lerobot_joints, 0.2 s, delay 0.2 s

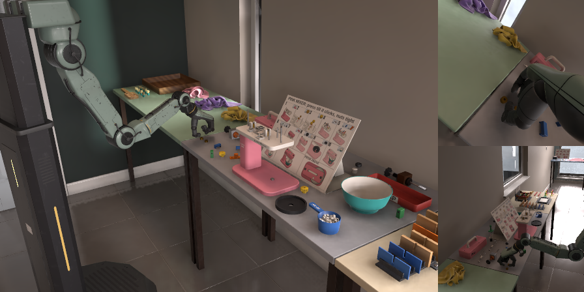R joints 3 20 91 -3 -72 4, 716 -22 821, 4 0 -100, 99 -13 4, 15, tips 22 33 128, 23 80 131, 8 53 90, -13 48 80. Torso joints 615. Base. Camera -580 -1388 1549, 66 64 -39, 69 -73 -3
{"j1.pos": 2.8, "j2.pos": 19.6, "j3.pos": 91.5, "j4.pos": -2.9, "j5.pos": -72.1, "j6.pos": 4.4, "grip.pos": 13, "thumb_x.pos": 22.4, "thumb_y.pos": 32.7, "thumb_z.pos": 128.4, "index_x.pos": 23.3, "index_y.pos": 80.1, "index_z.pos": 130.7, "middle_x.pos": 7.8, "middle_y.pos": 52.7, "middle_z.pos": 89.8, "ring_x.pos": -13.3, "ring_y.pos": 48.5, "ring_z.pos": 79.9, "t1.pos": 615.2, "forward.pos": 0.0, "left.pos": 0.0, "turn_left.pos": 0.0}

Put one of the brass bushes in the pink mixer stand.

{"j1.pos": 2.0, "j2.pos": 18.7, "j3.pos": 88.4, "j4.pos": -3.9, "j5.pos": -68.2, "j6.pos": 6.0, "grip.pos": 13, "thumb_x.pos": 22.2, "thumb_y.pos": 32.1, "thumb_z.pos": 128.4, "index_x.pos": 22.5, "index_y.pos": 80.0, "index_z.pos": 130.2, "middle_x.pos": 7.8, "middle_y.pos": 52.7, "middle_z.pos": 89.8, "ring_x.pos": -13.2, "ring_y.pos": 48.5, "ring_z.pos": 80.0, "t1.pos": 615.2, "forward.pos": 0.0, "left.pos": 0.0, "turn_left.pos": 0.0}
